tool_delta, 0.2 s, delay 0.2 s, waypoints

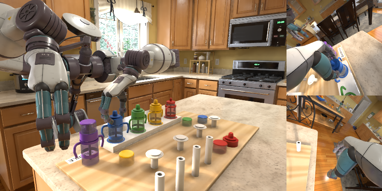R -175 152 373, 1 100 0, 33 0 -94, 80, tips 21 8 154, 34 109 155, 9 108 155. L -112 239 726, 0 100 -1, 60 1 80, 49, tips 21 -24 153, 33 -92 154, 8 -94 154. Base. Camera 373, 0 21 98, 100 0 0

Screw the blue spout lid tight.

R500501501500500501501t500500500m500500500 L500500501499500499499t500501500i500499500m500499500 B499500500
